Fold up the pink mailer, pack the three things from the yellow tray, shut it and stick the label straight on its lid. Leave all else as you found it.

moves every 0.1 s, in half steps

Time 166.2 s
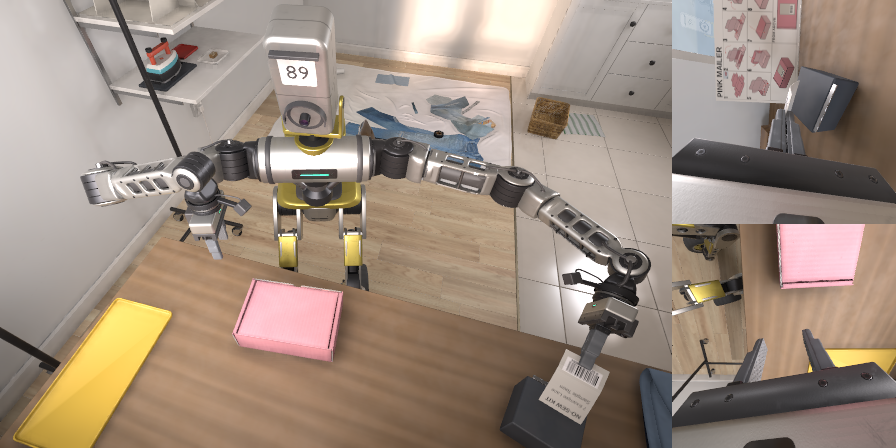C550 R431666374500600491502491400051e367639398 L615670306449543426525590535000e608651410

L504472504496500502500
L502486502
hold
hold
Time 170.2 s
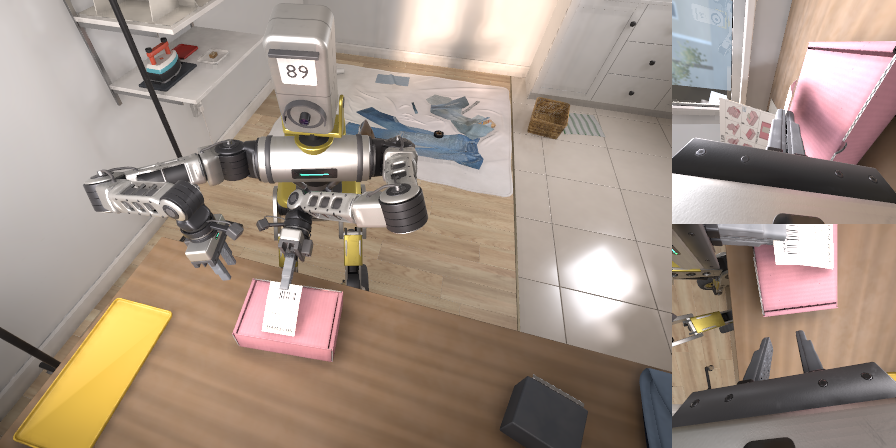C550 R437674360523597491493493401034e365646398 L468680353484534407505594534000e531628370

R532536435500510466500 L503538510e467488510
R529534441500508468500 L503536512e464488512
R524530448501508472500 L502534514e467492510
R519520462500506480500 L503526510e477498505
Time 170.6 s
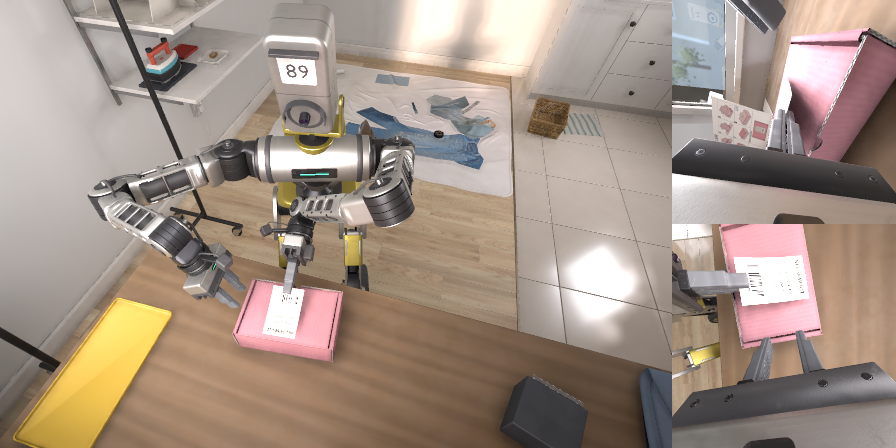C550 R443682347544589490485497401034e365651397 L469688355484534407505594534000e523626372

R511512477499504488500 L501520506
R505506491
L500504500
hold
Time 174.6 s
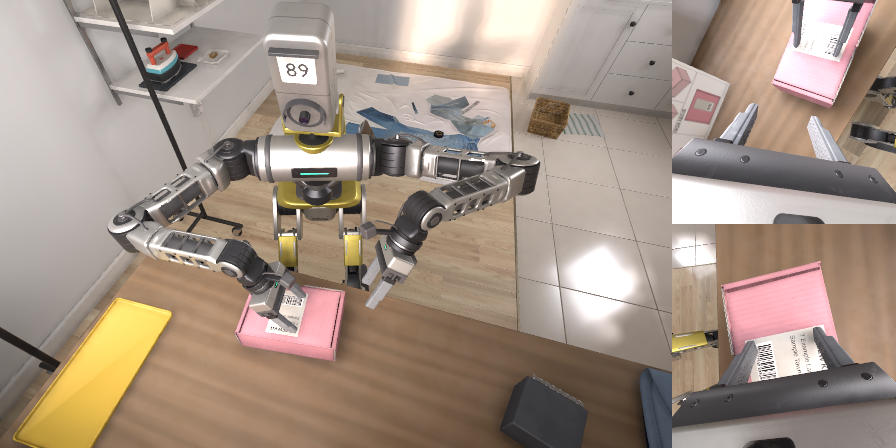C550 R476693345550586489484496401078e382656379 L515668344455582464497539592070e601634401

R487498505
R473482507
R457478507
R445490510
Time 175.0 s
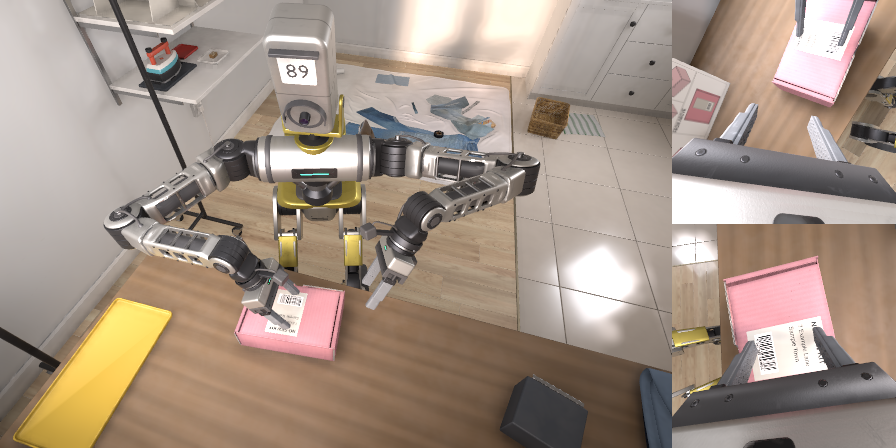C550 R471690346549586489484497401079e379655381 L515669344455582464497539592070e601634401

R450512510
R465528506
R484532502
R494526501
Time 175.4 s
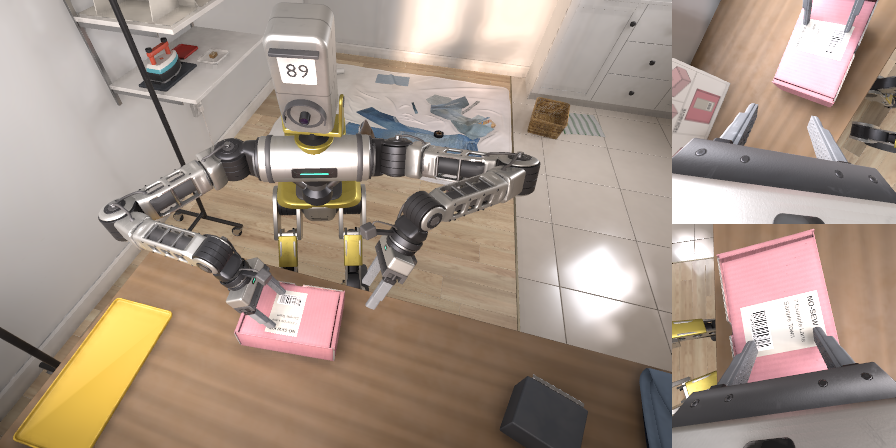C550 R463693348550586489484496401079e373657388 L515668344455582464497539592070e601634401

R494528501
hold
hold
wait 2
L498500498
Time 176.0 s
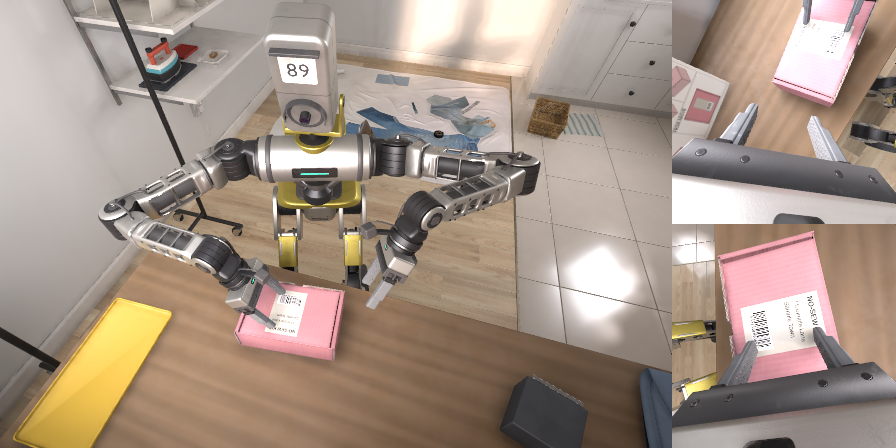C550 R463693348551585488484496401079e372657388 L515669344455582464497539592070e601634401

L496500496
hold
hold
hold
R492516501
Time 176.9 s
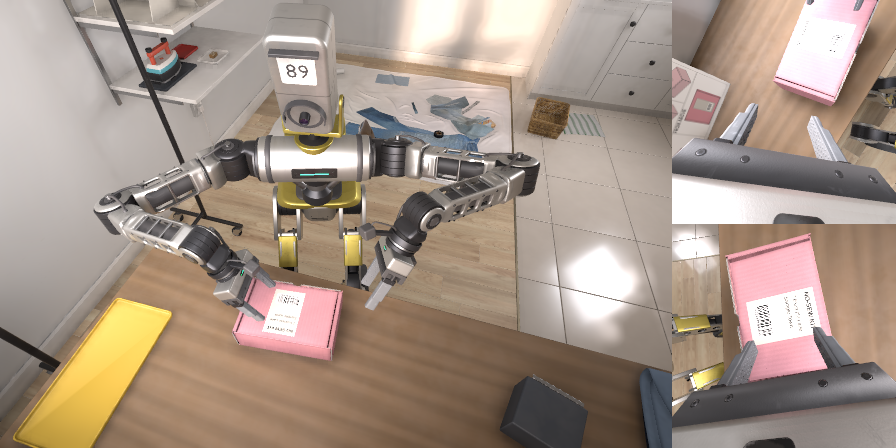C550 R457684349548587490484497401079e370654390 L515669343455582464497539592070e600634401

R417440522504500504500
R400450529503500506500
R394456532503500508500
R396460532505500507500
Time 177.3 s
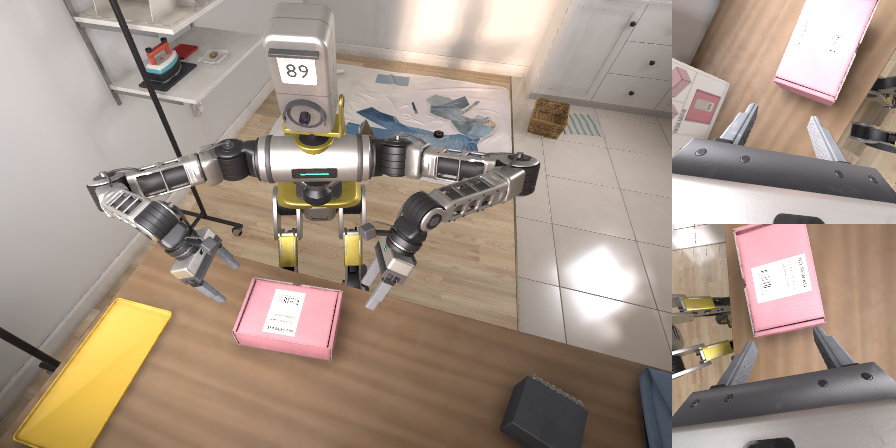C550 R435674355544589491483498401079e361650404 L515669343455582464497539592070e601634401

R406464529505500507500
R431474520
R456484513
R479494506502500502500
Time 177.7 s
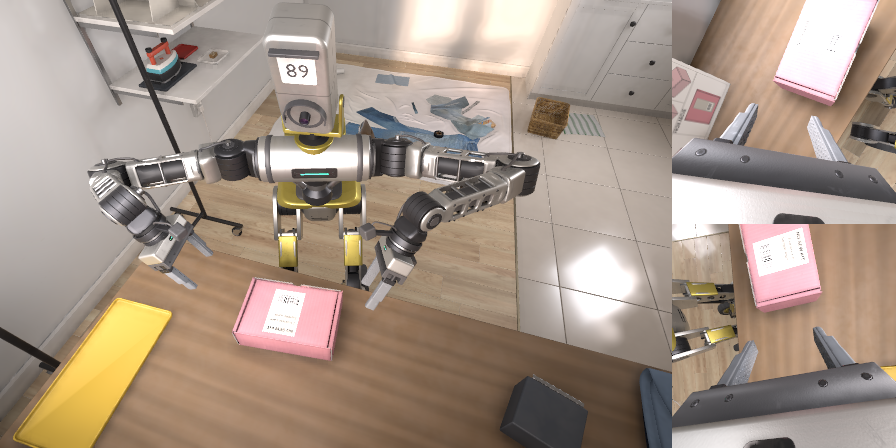C550 R422668359543590493483500401079e357650414 L515669343455582464497539592070e601634401

hold
hold
hold
hold
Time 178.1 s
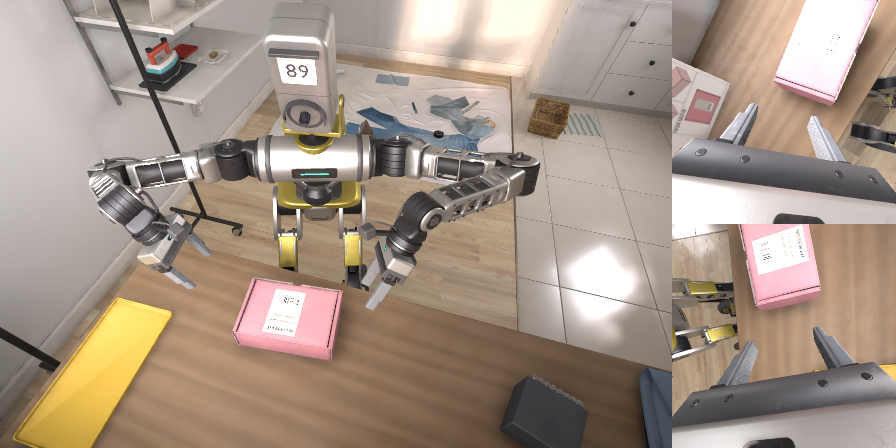C550 R422668359542591493483500401079e357649414 L515669343455582464497539592070e601634401

hold
hold
hold
hold
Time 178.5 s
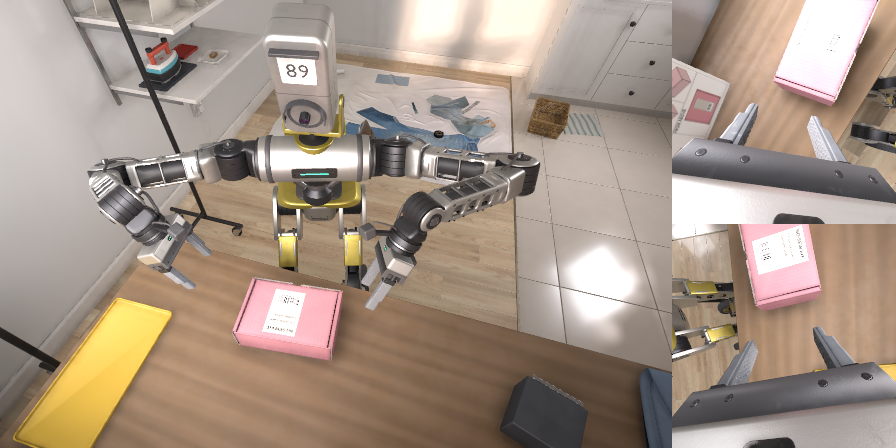C550 R422668359542591493483500401079e357649414 L515669343455582464497539592070e601634401

hold
hold
hold
hold
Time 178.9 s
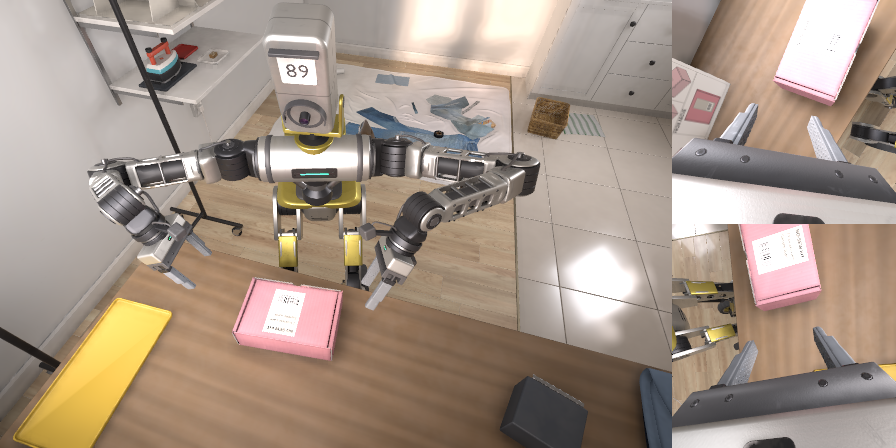C550 R422669359542591493483500401079e357649414 L515669343455582464497539592070e601634401

done
